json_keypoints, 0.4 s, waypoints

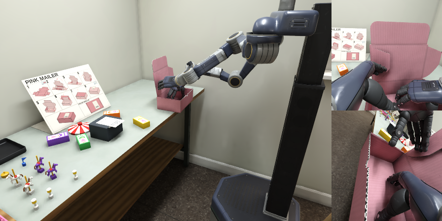R 584 -72 793, 4 4 -100, 41 91 5, 96, tips 14 -16 120, 21 105 125, 4 105 125, -13 105 122, -27 100 104. L 589 26 914, 34 -59 -73, -94 -26 -23, 96, tips 15 12 123, 21 -103 125, 5 -107 125, -13 -107 121, -28 -104 102. Base. Camera -23 1152 1324, 45 -79 -41, -87 -49 -2
{"right": {"points": [578.9, -76.2, 913.3, 560.3, -124.5, 790.4, 607.6, -18.7, 796.5], "thumb": [14.5, -16.1, 120.3], "index": [20.9, 104.7, 124.5], "middle": [4.1, 104.7, 125.0], "ring": [-12.5, 105.3, 122.0], "little": [-27.2, 100.5, 104.3]}, "left": {"points": [547.6, 97.2, 1001.7, 534.6, 10.9, 900.9, 643.3, 41.0, 927.8], "thumb": [15.1, 12.2, 123.0], "index": [20.8, -103.0, 125.1], "middle": [4.6, -106.9, 125.3], "ring": [-12.9, -106.8, 121.3], "little": [-28.1, -104.2, 102.3]}, "base": [0.0, 0.0, 0.000]}

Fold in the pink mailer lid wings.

{"right": {"points": [578.6, -74.0, 895.0, 555.9, -125.1, 775.3, 600.8, -24.0, 774.7], "thumb": [15.9, -14.8, 121.1], "index": [20.9, 104.9, 124.8], "middle": [3.1, 94.7, 128.0], "ring": [-12.5, 105.7, 122.0], "little": [-28.5, 103.1, 102.7]}, "left": {"points": [511.0, 122.1, 1003.9, 491.3, 35.8, 904.3, 601.9, 62.7, 926.6], "thumb": [15.6, 11.8, 123.0], "index": [21.2, -106.3, 123.8], "middle": [3.4, -108.9, 125.3], "ring": [-12.8, -107.3, 122.1], "little": [-28.2, -104.9, 102.2]}}
